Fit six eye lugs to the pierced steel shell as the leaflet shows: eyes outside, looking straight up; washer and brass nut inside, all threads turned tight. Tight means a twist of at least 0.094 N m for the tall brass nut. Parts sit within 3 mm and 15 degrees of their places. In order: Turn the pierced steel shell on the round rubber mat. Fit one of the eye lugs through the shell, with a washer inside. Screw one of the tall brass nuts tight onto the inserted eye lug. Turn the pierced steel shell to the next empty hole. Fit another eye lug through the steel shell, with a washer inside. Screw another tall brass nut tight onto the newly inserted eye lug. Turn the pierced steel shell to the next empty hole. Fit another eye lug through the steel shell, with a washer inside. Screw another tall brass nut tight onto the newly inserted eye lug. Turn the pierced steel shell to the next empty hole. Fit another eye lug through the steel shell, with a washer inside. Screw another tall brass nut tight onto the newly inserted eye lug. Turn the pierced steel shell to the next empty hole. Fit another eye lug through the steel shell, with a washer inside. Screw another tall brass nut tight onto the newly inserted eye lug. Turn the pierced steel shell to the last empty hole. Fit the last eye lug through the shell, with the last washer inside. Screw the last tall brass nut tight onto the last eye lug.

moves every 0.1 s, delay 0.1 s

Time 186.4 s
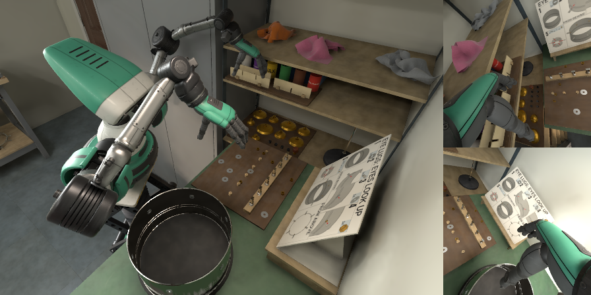C542 R500608379499600500599501488096t515488623i521606624m504606625r487607622l472604602e435599317 L528610481501600500401501512096t515512623i521394624m504394625r487393622l472396602e439595529

hold
Lm500502500
Li498500500m500519499r500511501l500502501
Li496500500m500544485r500542494l502524507
Li495500500m502555462r502563467l506554496
Lm502541456r503551448l507561468
Li498500500m502517469r502523457l505538455
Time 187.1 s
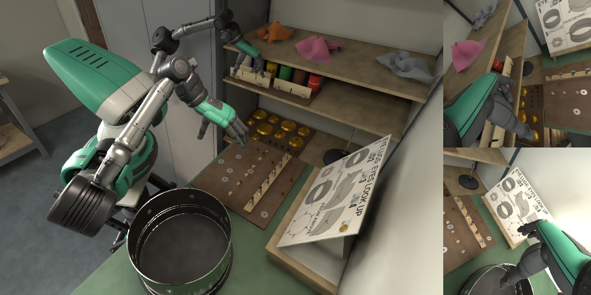C542 R500608379499600500599501488096t515488623i521606624m504606625r487607622l472604602e435599317 L528610481501600500401501512076t515512623i517395624m505448599r488450602l476438605e439595529

Ll501511465
Lm500501494l500500486
Lm500500496r500500498l500499494
Rm500498500 Lr500500498
Ri498500500m500481499r500489501l500498501 Lr500500498
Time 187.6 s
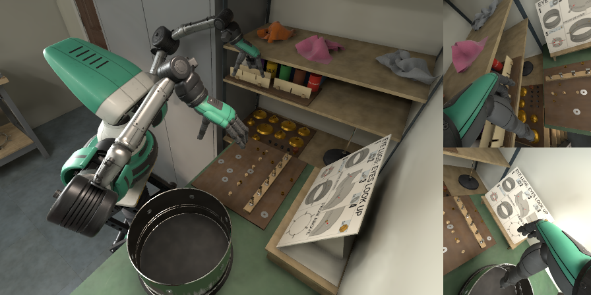C542 R500608379499600500599501488096t515488623i521606624m504606625r487607622l472604602e435599317 L528610481501600500401501512072t515512623i515394624m506456575r490461570l478461561e439595529

Ri496500500m500456485r500458494l502476507 Lr500500498
Ri495500500m502445462r502437467l506446496
Rm502459456r503450448l507439468 Lr500500498
Ri498500500m502483469r502477457l505462455 Lr500499499
Rl501489465 Lr500499499
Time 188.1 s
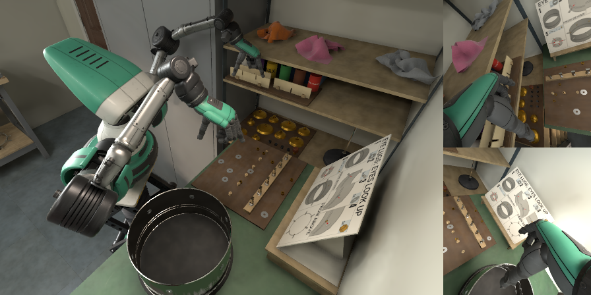C542 R500608379499600500599501488072t515488623i516604624m506545585r490540580l478541586e435599317 L528610481501600500401501512072t515512623i515394624m506456575r490461567l478461560e439595529

Rm500499494l500500486
Rm500500496r500500498l500501494
Rm500500497r500500498
Rr500500498
Rr500500498
hold
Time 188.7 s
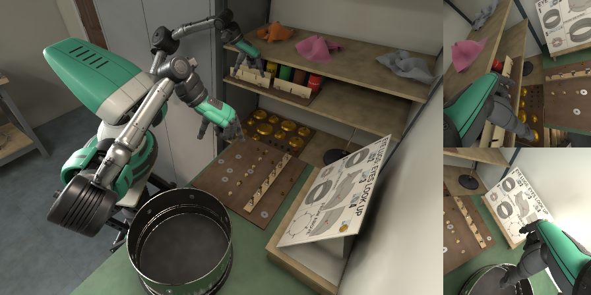C542 R500608379499600500599501488072t515488623i515605624m506544575r490539568l478539560e435599317 L528610481501600500401501512072t515512623i515394624m506456575r490460566l478461560e439595529

hold
Rr500501499
hold
Rr500501499
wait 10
R499496500e506502500 L499496500
R498489500e513502500 L498489500e497488499
R498480500e517498501 L498479500e495478498
R499475500e517493503 L499474500500500499500e495473497
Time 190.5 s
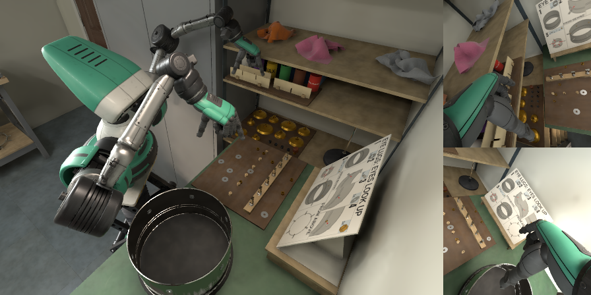C542 R499605379499600500599501489072t515488623i515605624m506544575r490540566l478539560e437600317 L527607481501600500401501512072t515512623i515394624m506456575r490460566l478461560e438593529

R499473500e515490505 L499473500e497472496
R500476500e512489505 L500476500500500500500e498474497
R502480500e509489503 L501480500e499476498
R503487500e508491501 L502487500e499479500
R502495500e507498501 L502495500500500501500e500488501
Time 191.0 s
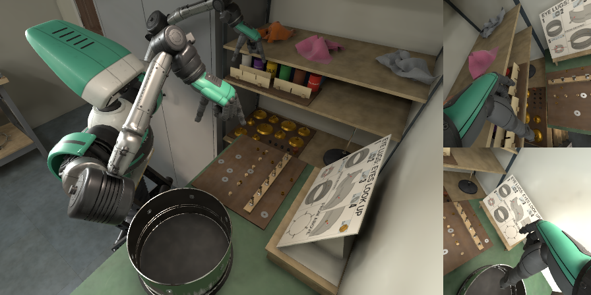C542 R499592379500600500599500489072t515488623i515605624m506544575r490540566l478539560e444594320 L527594481501600500401501512072t515512623i515394624m506456575r490460566l478461560e436580527

Re504502500
hold
R500499500 L500499500
hold
hold
B498499497
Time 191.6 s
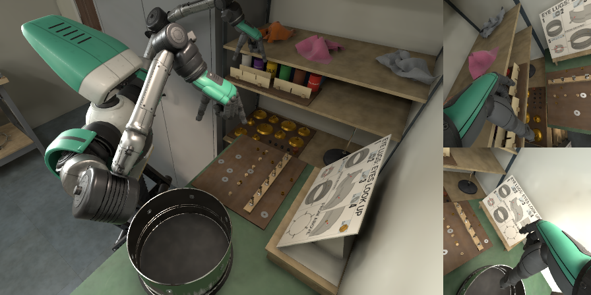C542 R500592379499600500599501489072t515488623i515606624m506544575r490540566l478539560e446594320 L528594481500600500401501512072t515512623i515394624m506456575r490460566l478461560e437577527

B495498493
B493497490
B493497490
B495497492
B497499495
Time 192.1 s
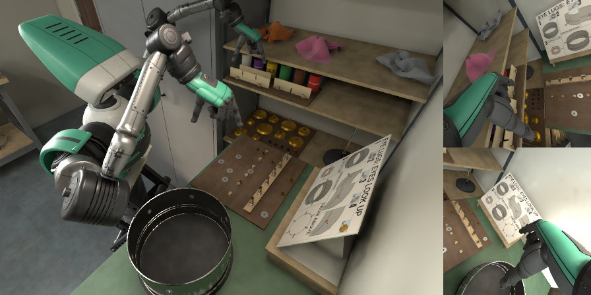C542 R496592376499600500599501486072t515488623i515605624m506544575r490540566l478539560e441594318 L527594477501600500401501515072t515512623i515394624m506456575r490460566l478461560e437577526

hold
hold
hold
hold
hold
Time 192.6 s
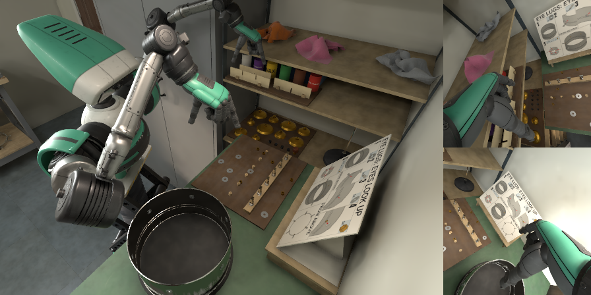C542 R495592375499600500599501485072t515488623i515606624m506544575r490540566l478539560e439594317 L527594477500600500401501516072t515512623i515394624m506456575r490460566l478461560e437577525

hold
hold
hold
hold
hold
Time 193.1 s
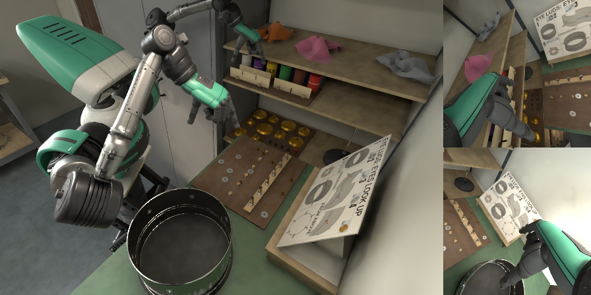C542 R495592375499600500599501485072t515488623i515606624m506544575r490540566l478539560e439594317 L526594476501600500401501516072t515512623i515394624m506456575r490460566l478461560e437577525

hold
hold
hold
hold
hold
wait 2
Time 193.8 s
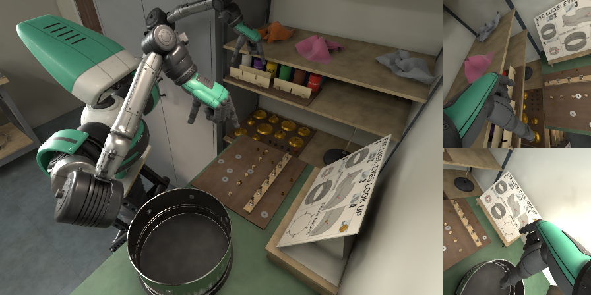C542 R495592375499600500599501485072t515488623i515605624m506544575r490540566l478539560e439594317 L526594476501600500401501516072t515512623i515394624m506456575r490460566l478461560e437577525

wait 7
B494503500
B483509500
B472515500
B467517500
B468517500
B476513500
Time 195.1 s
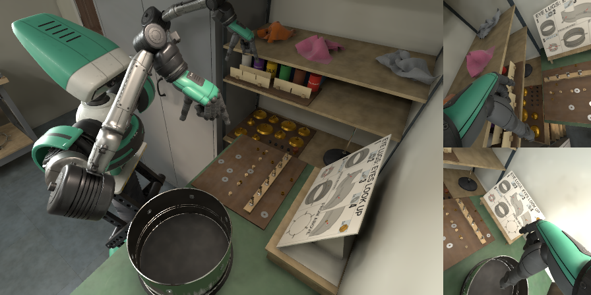C542 R487592381499600500599501485072t515488623i515606624m506544575r490540566l478539560e430594324 L518594482500600500401500516072t515512623i515394624m506456575r490460566l478461560e428577532

B489505499
B498494489
B500483471
B498475455
B498471448
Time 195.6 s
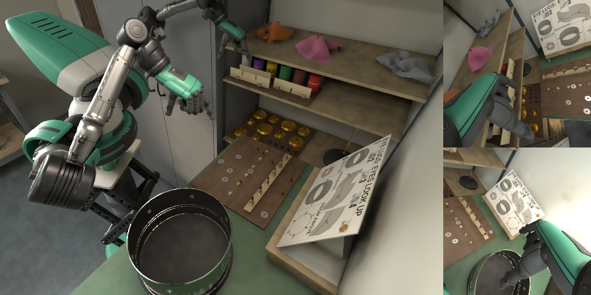C542 R479592381499600499598501482072t515488623i515606624m506544575r490540566l478539560e420594324 L515595481500600499402500519072t515512623i515394624m506456575r490460566l478461560e425577532

B497472452
B498479465
B499491483
hold
hold
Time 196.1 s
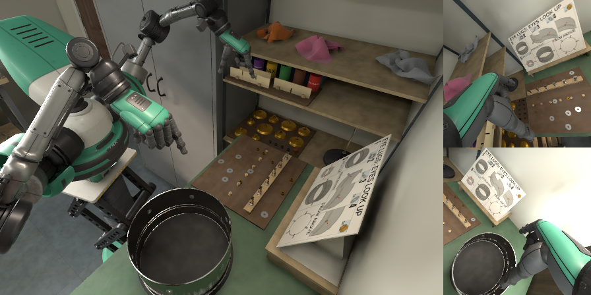C542 R465592353500600501595500468072t515488623i515606624m506544575r490540566l478539560e402594309 L513593448501600501405501533072t515512623i515394624m506456575r490460566l478461560e435577514

hold
hold
hold
hold
hold
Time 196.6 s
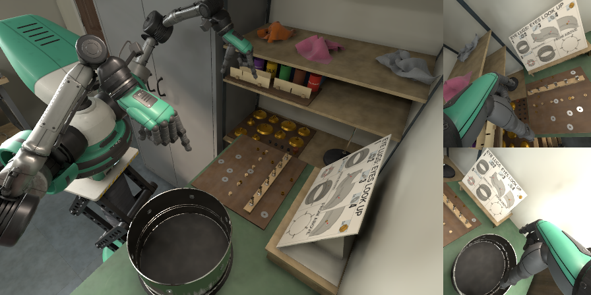C542 R467592356499600500595501468072t515488623i515606624m506544575r490540566l478539560e402594309 L515594450501600500405501533072t515512623i515394624m506456575r490460566l478461560e436577514

hold
hold
hold
hold
R499501500502500500500
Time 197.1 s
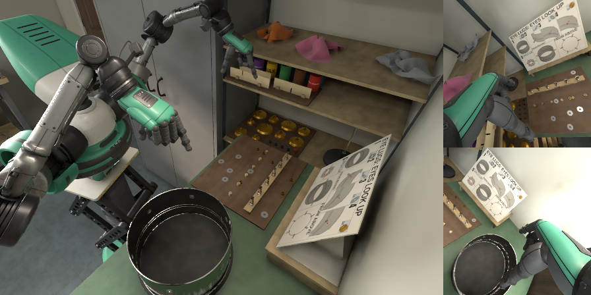C542 R467592357499600500595501468072t515488623i515606624m506544575r490540566l478539560e402594309 L516594451500600499405501532072t515512623i515394624m506456575r490460566l478461560e436577514

R500502504504499500500
R501504510507499501500e498502498
R501506514511499501500e496501497
R501507517514499502500e495502496
R499506519517499502500e495504495
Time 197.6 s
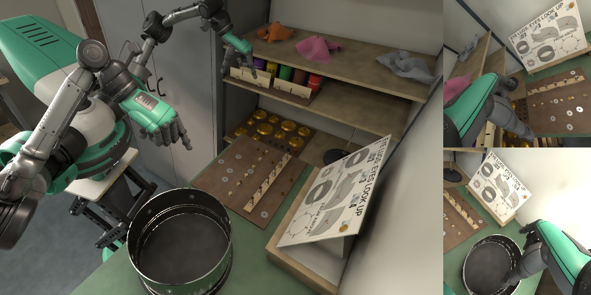C542 R467594360498600509595505470072t515488623i515606624m506544575r490540566l478539560e401595308 L516594450500600500405501533072t515512623i515394624m506456575r490460566l478461560e436577514

R498506523521499503500e495505495
R496505527525500505500e494506494
R495502530528501507500e494508493
R494498532532502509500e493507493
R492493533536503512500e491508492
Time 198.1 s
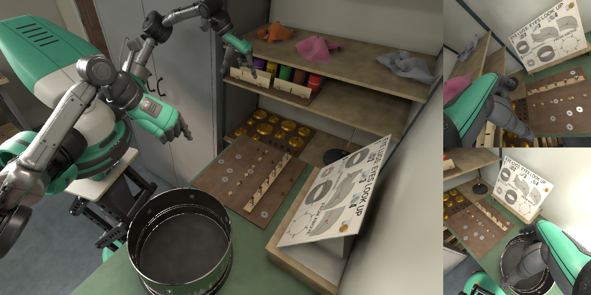C542 R465596374491588546594523475072t515488623i515606624m506544575r490540566l478539560e399597306 L515594450501600500405501533072t515512623i515394624m506456575r490460566l478461560e436577514

R491486531539505515500e490508492
R491479528542507518500e490509492
R493472524544509522500e489510491
R497465517547510526500e488511491
R502459509549511530500e488510492
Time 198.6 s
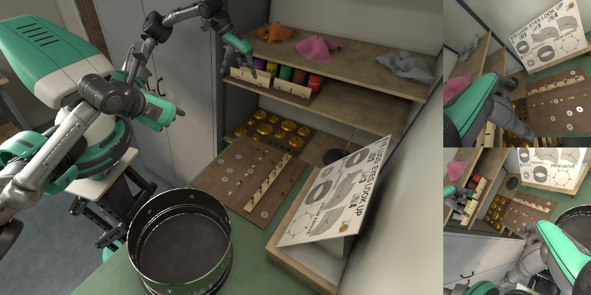C542 R461586392481533592580560495072t515488623i515606624m506544575r490540566l478539560e394601302 L515594450501600500405501533072t515512623i515394624m506456575r490460566l478461560e436577514

R507456499550511534500e488512492
R512454490550510537500e488509493
R518457482549509539500e490509494
R523461476549507541500e493506496
R528470471549506544500e494508496
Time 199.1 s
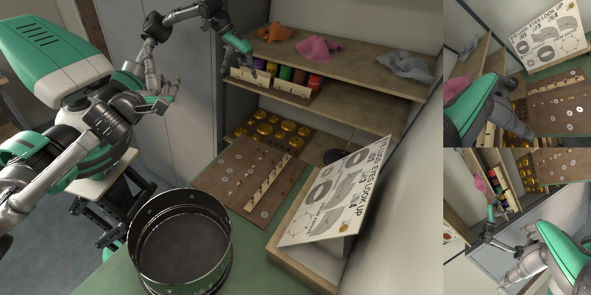C542 R466560390508446584536580548072t515488623i515606624m506544575r490540566l478539560e388606298 L515594450501600500405501533072t515512623i515394624m506456575r490460566l478461560e436577514

R532478468548504545500e495505497
R535489467547503545500e498503499
R535497468545502544500e498502499
R533505473543501544500
R530511478541500543500
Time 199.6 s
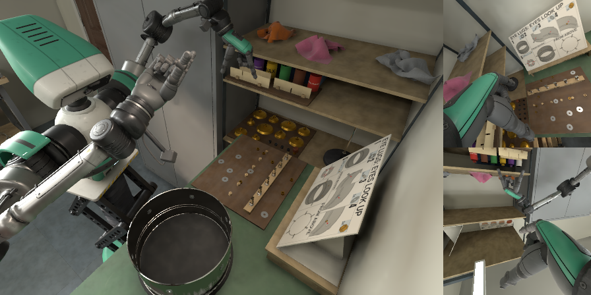C542 R485550373569432524494527596072t515488623i515606624m506544575r490540566l478539560e386607297 L515594450500600500405501532072t515512623i515394624m506456575r490460566l478461560e436577514

R527522479538501543500
R526536470535506543500e496500499
R522553454532512543500e490509495
R515574441526516545500e483516492
R502585432520518544500
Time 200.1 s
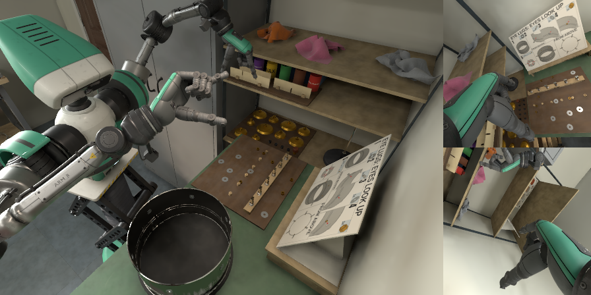C542 R501568356599498490509460591072t515488623i515606624m506544575r490540566l478539560e385608297 L515594451501600500405501533072t515512623i515394624m506456575r490460566l478461560e436577514

R487590436515516543500
R473588445513513541500
R462583458512510540500
R454575470511506538500
R450565479510503535500
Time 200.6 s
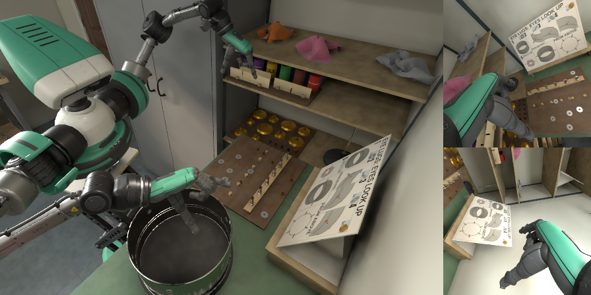C542 R492615325568570476562464570072t515488623i515606624m506544575r490540566l478539560e371617293 L515594450501600500405501533072t515512623i515394624m506456575r490460566l478461560e436577514

R447555485510500532500
R446546489509497528500
R446537490507495523500
R451528491504494518500
R460520491501493512500
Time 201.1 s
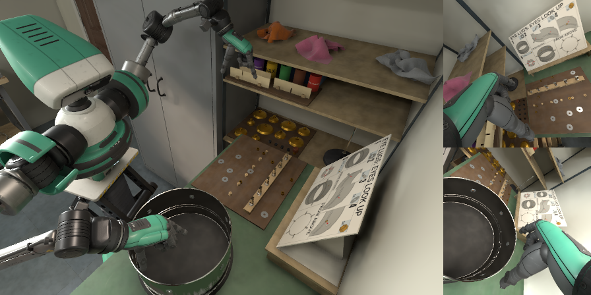C542 R463644318523597490573490568072t515488623i515606624m506544575r490540566l478539560e357623293 L516594450500600500405501533072t515512623i515394624m506456575r490460566l478461560e436577514

R470514492499493507500
R478510493499494504500
R484507494499496502500
R489504496499497502500
R494502498
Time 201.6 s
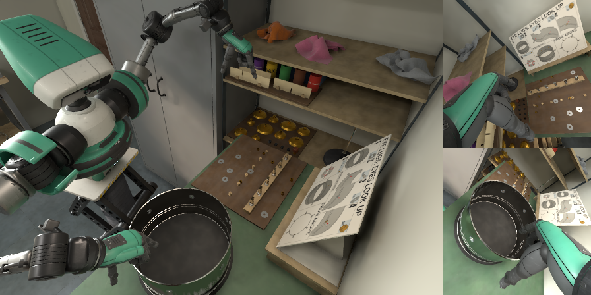C542 R447652314511599492566499575072t515488623i515606624m506544575r490540566l478539560e347625296 L515594450501600500405501533072t515512623i515394624m506456575r490460566l478461560e436577514

hold
hold
hold
hold
L502500500500498498500
L506501499501495496500
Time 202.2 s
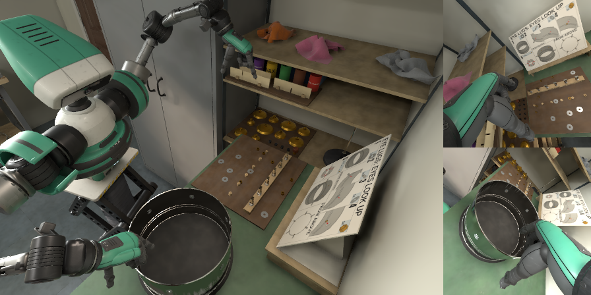C542 R445653313510599491565500576072t515488623i515606624m506544575r490540566l478539560e347625296 L516594450501600500405501532072t515512623i515394624m506456575r490460566l478461560e436577514

L509502499501492494500
L513502498501490491500e500498498
L515501497501489487500e500498499
L518500494500488484500e499497498
L518498492498489481500e497495496
